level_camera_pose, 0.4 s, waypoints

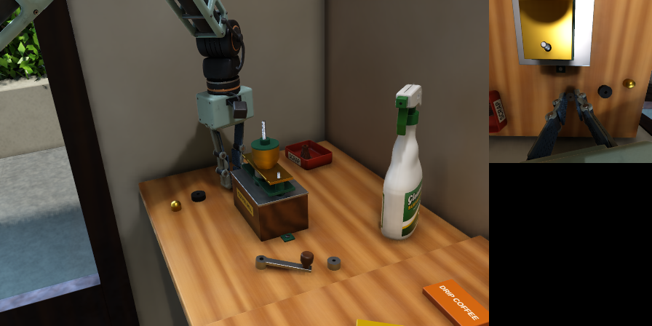R -59 438 870, 0 100 -1, -80 0 -60, 19. Base. Camera 466, -3 43 90, 100 7 0
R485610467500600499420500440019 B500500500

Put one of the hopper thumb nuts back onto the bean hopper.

R488591464500600500469500405009
